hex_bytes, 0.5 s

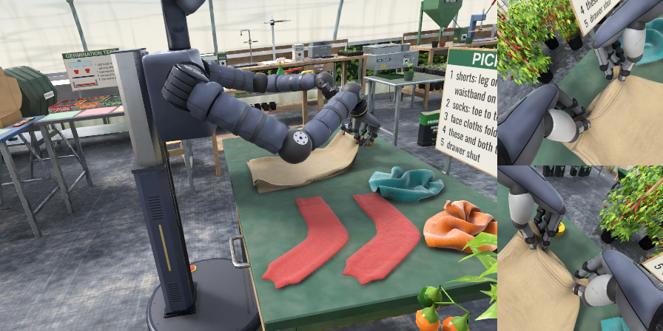R 369 409 1143, -14 98 16, 89 5 46, 0, tips 16 43 123, 23 57 127, 2 49 124, -12 47 122, -27 49 109. L 357 409 1259, -12 98 -18, -95 -5 32, 0, tips 19 -40 124, 22 -55 127, 6 -50 126, -13 -47 122, -28 -49 110. Base. Camera 1317, -3 38 92, 100 9 0

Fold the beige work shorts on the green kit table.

8EC64F643800800800FFF8008008008008008008008008008008008008008008009279A964E800800800FFF800800800800800800800800800800800800800800800800800800
